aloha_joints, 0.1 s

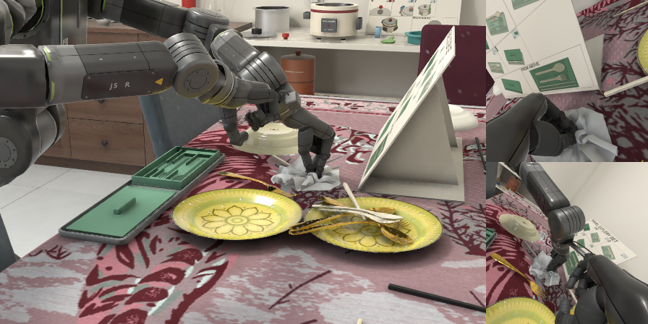R joints 49 78 -50 114 108 -36 -35, 461 -256 888, 21 27 -94, 57 74 34, 7, tips 18 31 106, 18 63 108, 7 43 74, -10 40 66, -21 39 59. L joints 79 -8 -91 59 38 -83 94, 580 -92 769, 0 0 -100, -93 -36 0, 0, tips 15 -41 125, 24 -50 126, 3 -46 125, -10 -43 56, -22 -42 51. Torso joints 228. Base. Camera 479 -1302 1197, -3 95 -32, 100 3 -1
[1.380, -0.143, -1.597, 1.027, 0.659, -1.456, 1.649, 0.00, 0.015, -0.041, 0.125, 0.024, -0.050, 0.126, 0.003, -0.046, 0.125, -0.010, -0.043, 0.056, -0.022, -0.042, 0.051, 0.858, 1.360, -0.875, 1.983, 1.893, -0.628, -0.616, 0.07, 0.018, 0.031, 0.106, 0.018, 0.063, 0.108, 0.007, 0.043, 0.074, -0.010, 0.040, 0.066, -0.021, 0.039, 0.059, 0.228, 0.000, 0.000, 0.000]

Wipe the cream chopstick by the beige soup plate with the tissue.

[1.377, -0.197, -1.592, 0.933, 0.660, -1.427, 1.621, 0.00, 0.017, -0.060, 0.117, 0.021, -0.041, 0.122, 0.005, -0.039, 0.121, -0.010, -0.042, 0.056, -0.021, -0.042, 0.050, 0.858, 1.359, -0.875, 1.981, 1.894, -0.629, -0.617, 0.07, 0.018, 0.031, 0.107, 0.018, 0.063, 0.108, 0.006, 0.044, 0.073, -0.010, 0.040, 0.065, -0.021, 0.039, 0.059, 0.228, 0.000, 0.000, 0.000]
